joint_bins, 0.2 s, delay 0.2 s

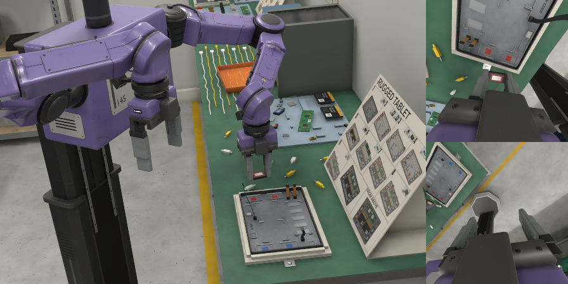R joints 153 66 48 128 -26 -110 89, 369 -248 333, 0 0 -100, 0 -100 0, 94. L joints 73 49 85 122 -78 -99 57, 381 139 73, -1 2 -100, -75 -67 -1, 37. Torso joints 813. Base. Camera 1003 -1065 882, -47 75 -46, 87 49 -8

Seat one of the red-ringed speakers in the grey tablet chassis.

128 128 128 128 128 128 128 255 126 125 126 124 125 131 125 89 128 128 128 128
